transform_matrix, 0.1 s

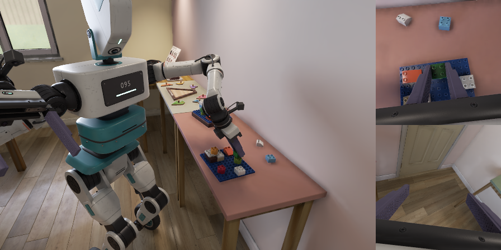R 357 -409 318, 82 -7 -56, 14 -94 31, 128. L 556 195 62, 30 40 -87, 80 -60 0, 30. Base. Camera 775 -547 554, -48 76 -44, 85 53 0
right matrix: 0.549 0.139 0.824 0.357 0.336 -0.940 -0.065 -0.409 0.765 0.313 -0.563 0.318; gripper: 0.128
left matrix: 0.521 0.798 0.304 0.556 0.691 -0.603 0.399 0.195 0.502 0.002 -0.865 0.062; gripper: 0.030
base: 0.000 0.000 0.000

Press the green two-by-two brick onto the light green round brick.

right matrix: 0.549 0.139 0.824 0.357 0.336 -0.939 -0.065 -0.409 0.765 0.313 -0.563 0.318
left matrix: 0.522 0.797 0.305 0.556 0.690 -0.605 0.398 0.195 0.501 0.003 -0.865 0.060; gripper: 0.018
